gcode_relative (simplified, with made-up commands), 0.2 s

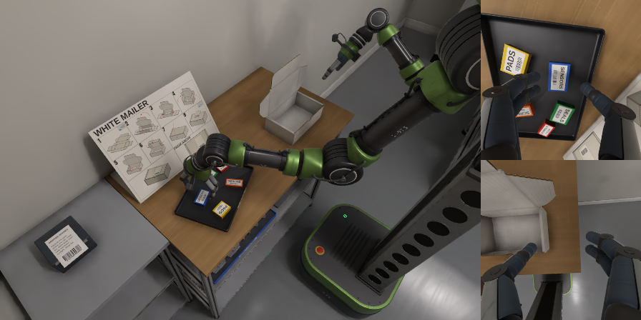R 491 -173 198, 37 2 -93, 3 -100 -1, 75, tips 0 -47 146, 12 46 147, -12 46 147. L 550 534 61, -3 7 -100, 92 38 0, 61, tips 0 40 146, 12 -39 146, -12 -39 147. Base. Camera 93 851 929, 40 -46 -79, -75 -66 1

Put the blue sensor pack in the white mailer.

T1 G91 G1 X0.0 Y0.0 Z0.0 A0.0 B0.0 C0.0 S76.1
T2 G91 G1 X-1.2 Y-0.9 Z-21.7 A0.0 B0.0 C-0.2 S60.6
